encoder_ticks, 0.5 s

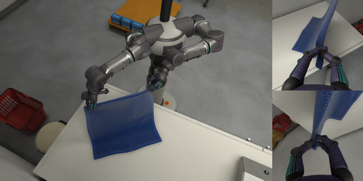R joints 127 4 -76 70 -132 67 98, 331 -488 189, 12 -37 -92, 97 25 2, 0, tips 0 -10 95, 8 1 96, -8 0 96. L joints 112 -8 89 77 94 44 -75, 328 -216 188, 28 -72 -64, -96 -26 -12, 0, tips 0 5 95, 8 13 90, -8 -4 97. Torso joints 274. Camera 735 -425 884, -51 18 -84, 33 94 0
3498,2093,1187,2843,543,2805,3158,0,0,-10,95,8,1,96,-8,0,96,3324,1957,3065,2924,3114,2544,1195,0,0,5,95,8,13,90,-8,-4,97,274

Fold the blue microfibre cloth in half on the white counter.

3582,2113,1209,2837,558,2689,2927,0,0,14,79,8,-18,84,-8,-17,84,3376,1924,3112,2942,3087,2500,1324,0,0,-18,78,8,20,84,-8,17,84,273
